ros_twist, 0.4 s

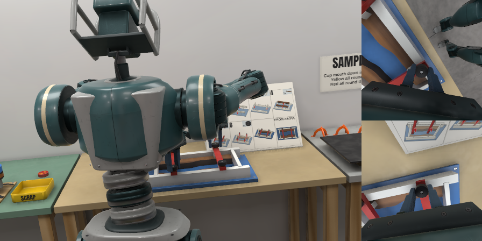R 573 -194 983, 0 0 -100, 18 -98 0, 31. L 340 -55 984, 0 0 -100, -80 60 0, 29. Base. Camera -1077 -332 1550, 95 16 -26, 14 -99 -9

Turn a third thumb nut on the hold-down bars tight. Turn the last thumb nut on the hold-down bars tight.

right_twist: {linear: {x: -0.001, y: 0.001, z: 0.000}, angular: {x: 0.00, y: 0.00, z: -1.98}}
right_gripper: {position: 0.000}
left_twist: {linear: {x: 0.001, y: 0.001, z: 0.000}, angular: {x: 0.00, y: 0.00, z: -1.97}}
left_gripper: {position: 0.000}
cmd_vel: {linear: {x: 0.000, y: 0.000}, angular: {z: 0.000}}
